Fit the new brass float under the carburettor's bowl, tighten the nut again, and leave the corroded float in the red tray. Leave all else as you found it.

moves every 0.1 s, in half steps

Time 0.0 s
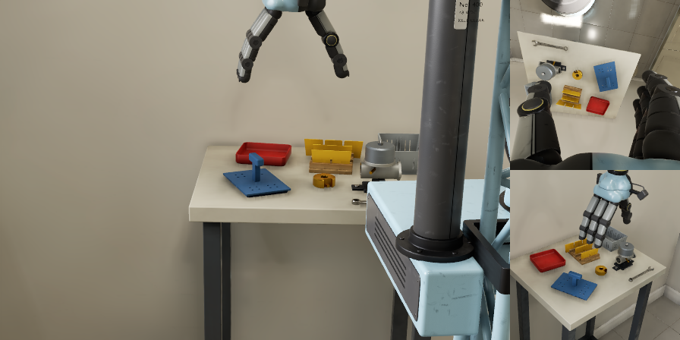C517 R518565636500600500400500492152t500408676i530590678m500590678r470590678e587444559

hold
Ri500503499r500503499
Ri500513494r500513494
Ri500520490r500520490
Ri500528483r500528483
Ri500522485r500522485
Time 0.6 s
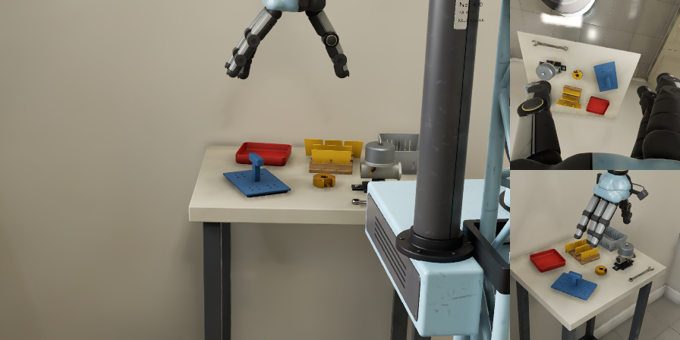C517 R518565636500600500400500492152t500407676i530615665m500590678r470615665e587444559

Ri500512491r500512491
Ri500506495r500506495
Ri500503497r500503497
hold
R506492502500512500500t500504500m500497500
R515480504500532500500t500507500m500493500
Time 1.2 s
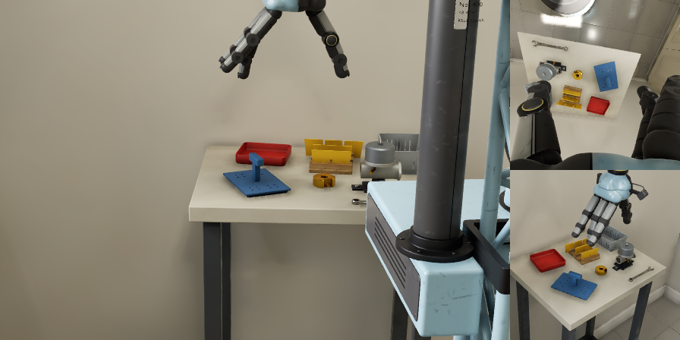C517 R519565636500600500400500495152t500408676i530621660m500589678r470621660e587444558

R531476506500556500500t500510500m500490500
R547484511500578500500t500510499m500490499
R555496513500590500500t500510499m500490499
R556506515500594500500t500508500m500490500
R552510514500594500500t500507500m500490500
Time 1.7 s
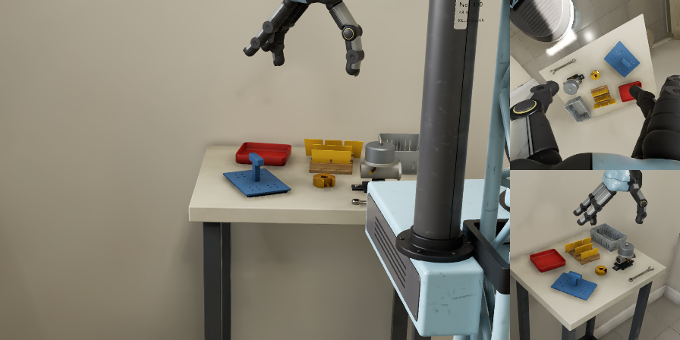C517 R530562639500600500420500560127t500423676i530621660m500573678r470621660e588441553

R548514513500594500500t500506500m500489500
R545516510500594500500t500507500m500489500
R543518510500594500500t500507500m500488500
R541518511500594500500t500508499m500488500
R539520511501594498500t500508500m500488500
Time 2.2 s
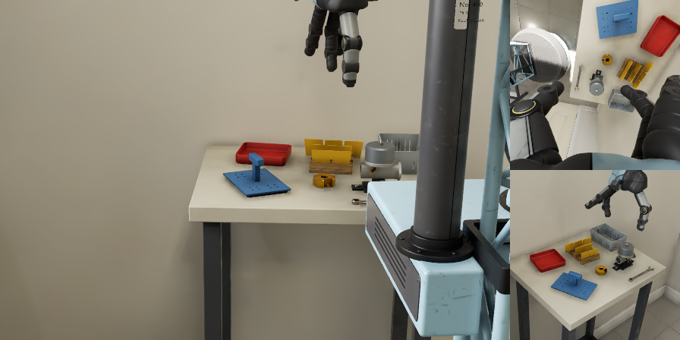C517 R542566642499600500493500600100t500432676i530621660m500556678r470621660e587441552

R539522509499594498500t500509499m500489497
R537524508500594500500t500509500m500489492
R537526510500594500500t500509500m500489487
R535526509500594500500t500510500m500490485
R533528507500594500500t500510500m500490490
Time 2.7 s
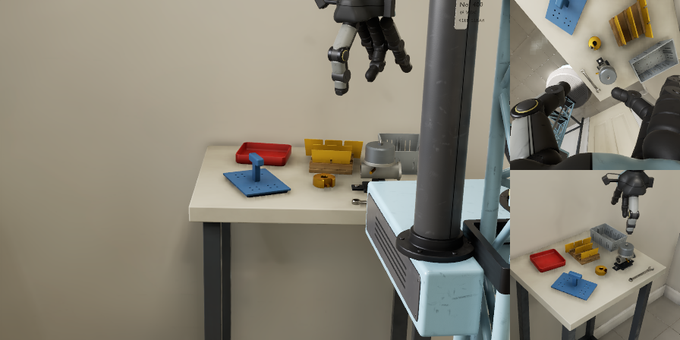C517 R551572644500600499571501571069t500444676i530621660m500537665r470621660e585441553

R533530507501596498500t500510495m500490495
R531532506501596498500t500510490m500489499
R528536510501594498500t500511486m500489500
R527540507500594500500t500510486m500495500
R528542505500594500500t500510491m500496500
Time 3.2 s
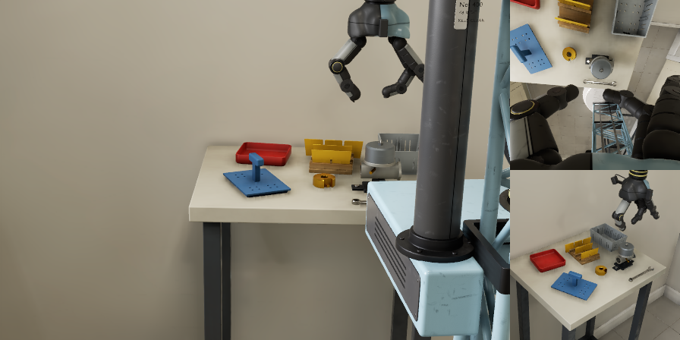C517 R559581646500600499600500492037t500462662i530621660m500523660r470621660e581443556

R524546504502594499500t500508496
R521550506501594498500t500507499
R515552504501588498500t500506500
R512550503500576500500t500506501
R506542500500558500500t500506500
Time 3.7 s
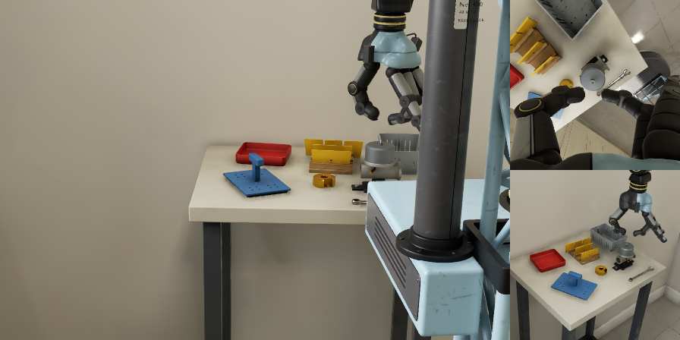C517 R564594648500600499563499422025t500472658i530621660m500521660r470621660e574448562

R504532501500540500500
R502520501501522498500t500500499i500503497m500497499r500503497
Rt500501499i500500499m500494498r500500499
R500500500502502501500t500499500i500504496m500500499r500504496
Rt500502500i500505496m500502500r500505496
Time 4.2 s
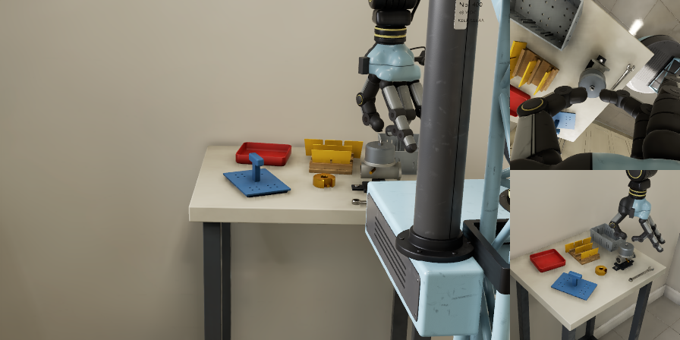C517 R565599648500600500546500411018t500475657i530618663m500517659r470618663e571450564

Ri500508493m500503501r500508493
Rt500502500i500505496r500505496
hold
hold
hold
R498504499
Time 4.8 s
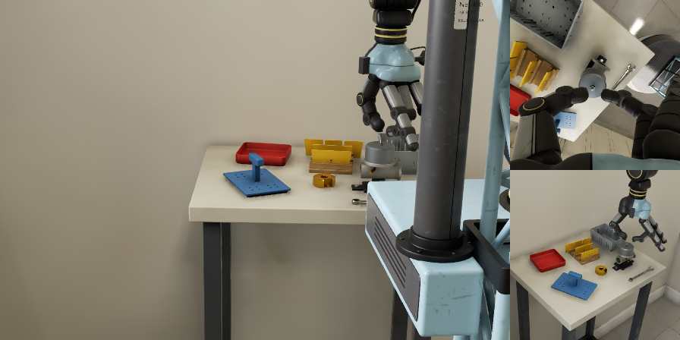C517 R565599648500600500546500411019t500477658i530625657m500520660r470625657e571449564

R494508498
R492510498
R494510498
R496510499
R498510499
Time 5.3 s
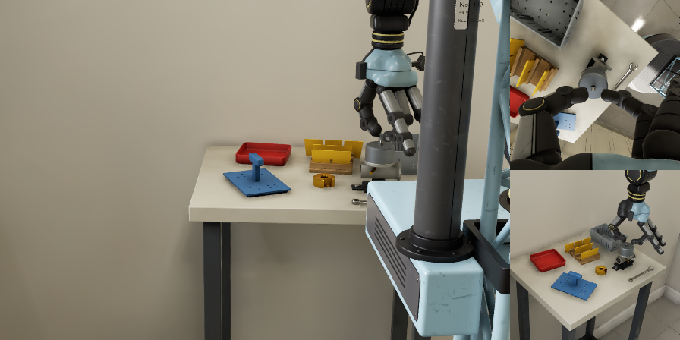C517 R563602648500600500546500411019t500477658i530625657m500520660r470625657e570450566

R498510499
R500510500
R500510500
R500510500
R500510500
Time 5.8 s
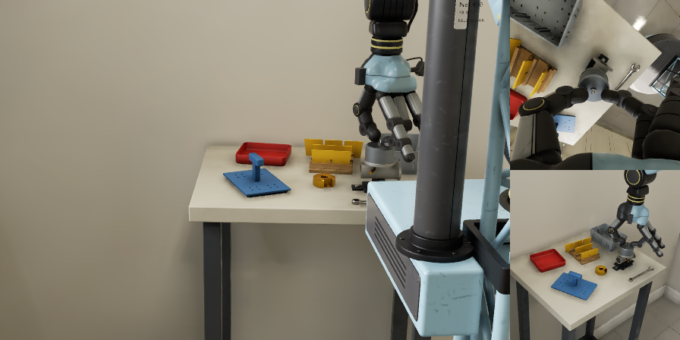C517 R563604648500600500546500411019t500477658i530625657m500520660r470625657e569451567

R500512500
R500512500
R500500500
Rm500501501
Rt500500501m500501501
hold
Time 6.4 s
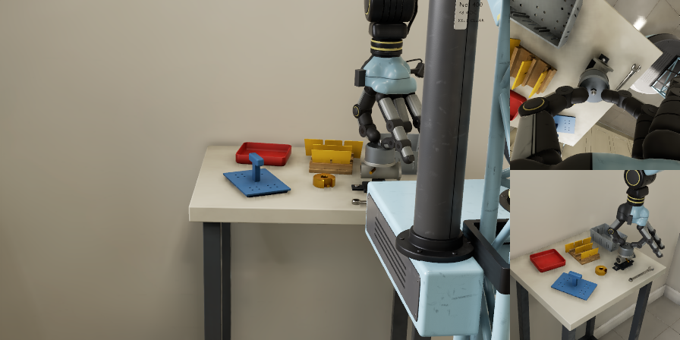C517 R563605648500600500546500411019t500478658i530625657m500520660r470625657e569452568

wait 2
R502500499t500502500m500498500
Rt500505500m500495500
hold
Rt500504500m500495500
Rt500503500m500495500
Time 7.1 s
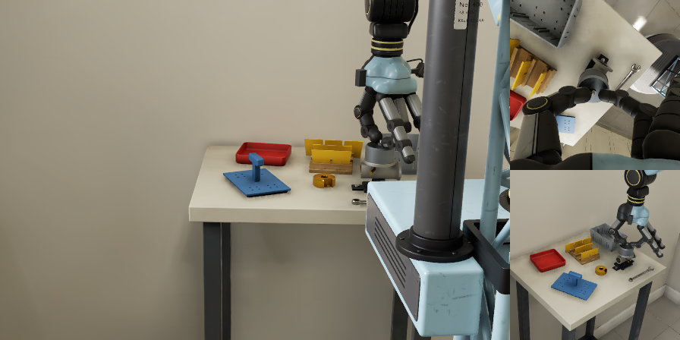C517 R563605648500600500546500411010t500482658i530625657m500515660r470625657e569452568

Rt500498500m500495500
Rm500495500
Rm500495500
Rt500500501m500499500
Rt500503500i500499501m500498499r500499501
R500500500500496500500t500504499i500495504m500497498r500495504
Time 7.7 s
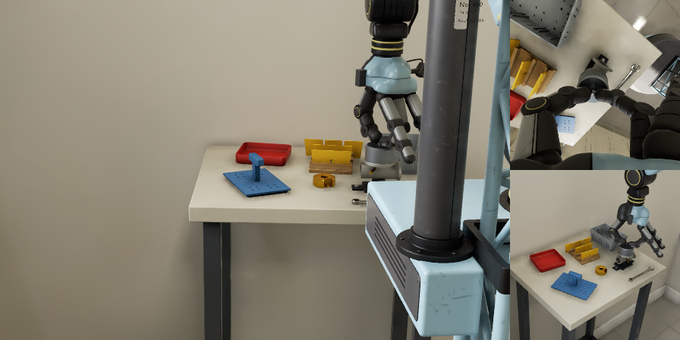C517 R563605647500600500546500411005t500481658i530625657m500509660r470625657e569452567

R500500500500484500500i500493506r500494506
R500500500500464500500t500504498i500493506m500496498r500493506
R501500502500434500500t500503499i500492506r500492506
R501500502500410500500i500494504
R501500502500400500500t500504499i500495503m500494498r500495504
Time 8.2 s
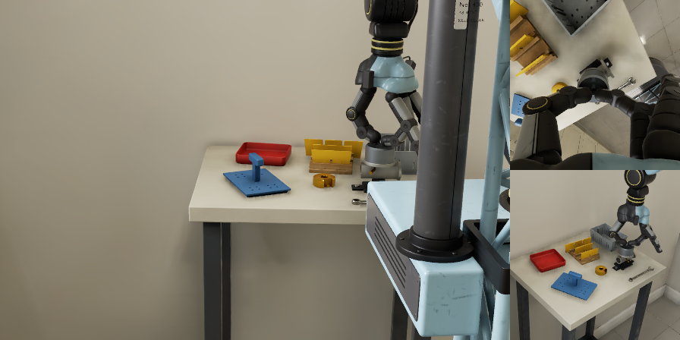C517 R563604648500600500580500440003t500483658i530613666m500509660r470614666e574451569

R499500502500400500500t500504498i500493504m500493497r500493504
R499500502500400500500i500492505m500492496r500493504
R499500502500398500500t500504498i500492505r500495503
R499500502500398500500i500492505r500492504
R498500501499398502500i500492504r500492505e542500512
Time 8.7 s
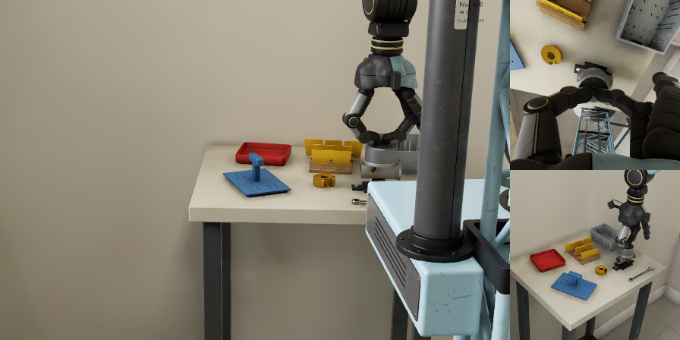C517 R564604648500600500596500527003t500483658i530604672m500510660r470605671e583451571

R498498501499398502500i500493503r500493504
R498498499500398500500i500495502r500494503
R498498499500400500500i500496502r500497501
R498498499500400500500r500498501
R498500499499398502500m500491495r500498501
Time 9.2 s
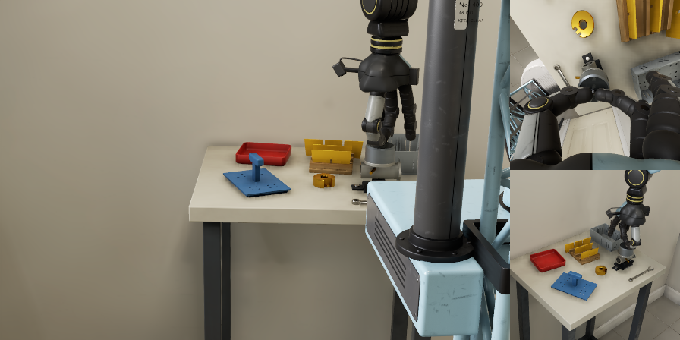C517 R563604649500600500537500593003t500484658i530595676m500510660r470597676e592451574

R498500499500398500500e544506514
R498498499500400500500
R499498498500400500500
R499500498500398500500
R501500498500398500500
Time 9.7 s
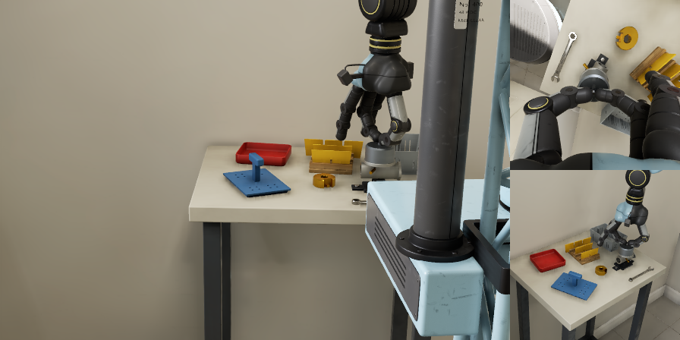C517 R563604649500600500448500585003t500484658i530594676m500510660r470595676e603453577

R501500498498400499500
R501500496498400499500
R501500496499398502500
R503498497499398502500e554516515
R503498497500400500500
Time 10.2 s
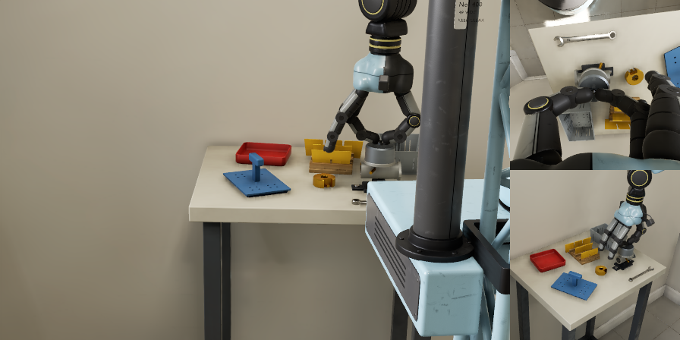C517 R562604648500600500401500510003t500484658i530594676m500510661r470595676e614456581

R502500499500400500500m500491494
R502500499500398500500
R504500499500400500500
R504500499500428500500
R502500501500468500500
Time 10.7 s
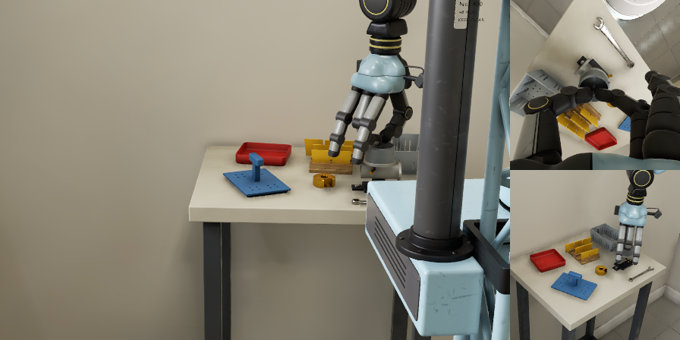C517 R562604648500600500427500432003t500484658i530594676m500510661r470595676e625461584

hold
hold
R502500501500504500500t500502499m500494496
R502500501500510500500t500501500m500498499e502502501
R502500501500520500500t500499500m500501500
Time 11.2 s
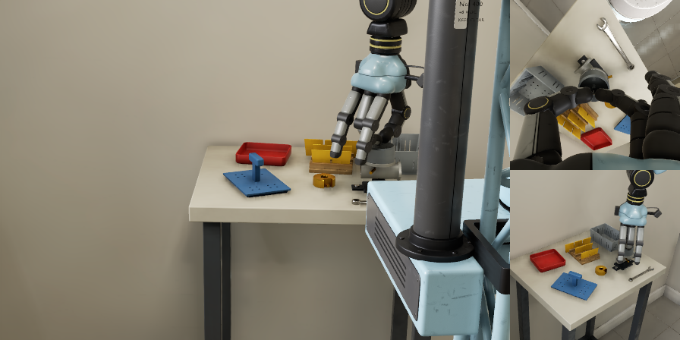C517 R562604648500600500427500431003t500484658i530594676m500510661r470595676e626461584

R502500501498532499500
R502500501498560499500t500498500m500501500
R499500502500586500500t500498500m500501500
R499500502500600500500t500497500m500503500
R499500502500602500500t500498500i500504498m500503499r500504498
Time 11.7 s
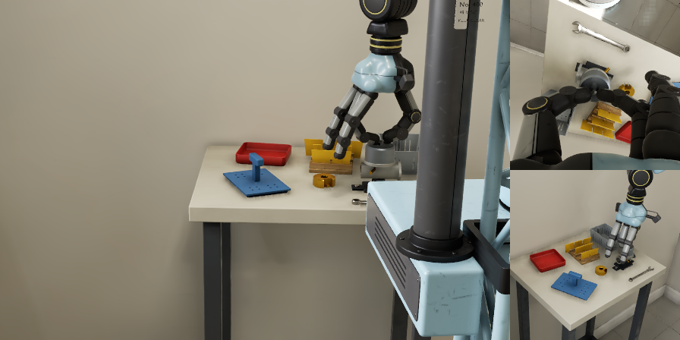C517 R563604648500600499401500483007t500482658i530594676m500513661r470595676e618458582

R499500502500602500500t500499500i500514493m500503499r500513493
R500498500500600500500t500501500i500519489r500517490
R500500500500600500500i500519488r500519487
R502500501500602500500i500516489r500516489e461490489
R502500501500602500500i500512491r500512491
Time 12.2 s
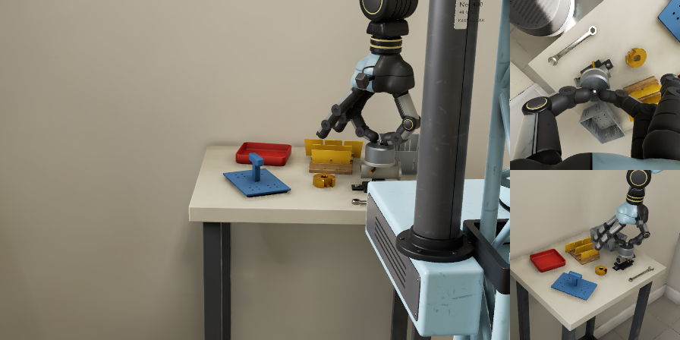C517 R563604648500600500427500569010t500482658i530617663m500515660r470617663e606454578

R502500501500600500500i500507494r500507494
R500500500500600500500
R500498500498600499500i500502498r500505496
R502498499498602499500r500505496
R502500499501602498500
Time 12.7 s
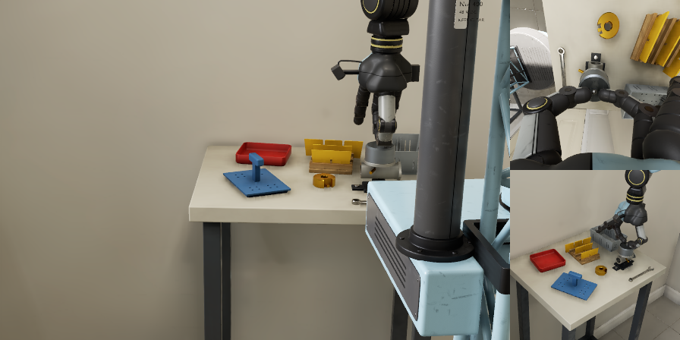C517 R563604649499600499511501599010t500482658i530624657m500515660r470622659e596452575

R501500498501600498500
R500500500500600500500e470498490
R502500501500600500500
R502500499500600500500
R501500498501600498500
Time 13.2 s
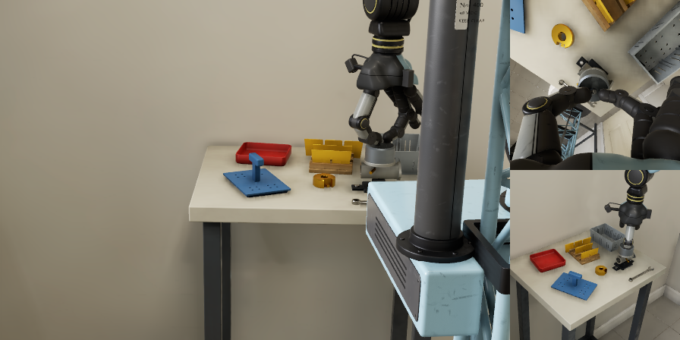C517 R563604648499600499585501552010t500482658i530625657m500516660r470624657e587451572

R501500498501602498500
R501500498500602500500
R501500498500594500500
R500500500500560500500
hold
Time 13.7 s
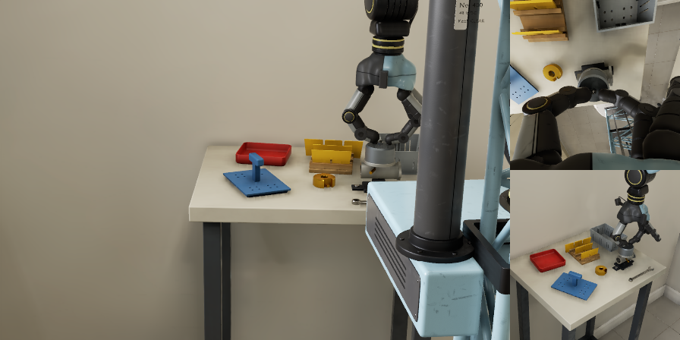C517 R563604648499600500596501474010t500482658i530625657m500516660r470624657e578451570

hold
hold
Rt500502500m500498500
R500500500500498500500t500505500m500495500
R500500500500494500500
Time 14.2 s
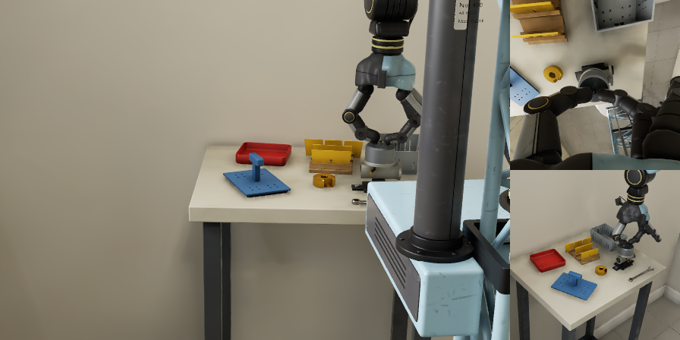C517 R563604648499600500596500474005t500484658i530625657m500513660r470624657e578451570

R500500500500492500500t500504500m500495500
R502500501500484500500t500499500m500495500
R502500501500472500500t500501499i500499501m500498499
R502500501500444500500t500503498i500495504m500495497r500497502e525500509
R499500502500416500500t500506496i500493506m500494495r500493506
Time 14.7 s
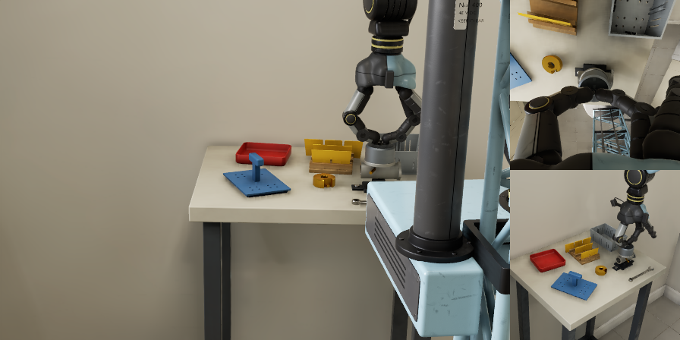C517 R563604648500600500600500505003t500485658i530622659m500511660r470622659e580451570

R499500502500402500500t500505497i500492506r500493506
R499500502500400500500t500506497i500492506m500492496r500492506
R499500502500402500500i500492506m500492496r500492506
R499500502500402500500i500492505r500492506
R499500502500400500500i500492505r500492505
